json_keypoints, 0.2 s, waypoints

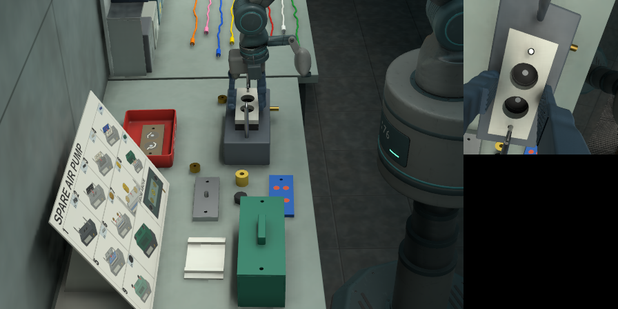R 454 -150 106, -8 -1 -100, -94 34 7, 55. Camera 965 1348 1146, -22 -77 -60, -95 30 -2
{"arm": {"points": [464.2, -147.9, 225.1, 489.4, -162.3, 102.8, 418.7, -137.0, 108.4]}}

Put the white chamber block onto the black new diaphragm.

{"arm": {"points": [464.1, -148.2, 215.8, 485.1, -160.9, 93.9, 423.5, -138.9, 98.6]}}
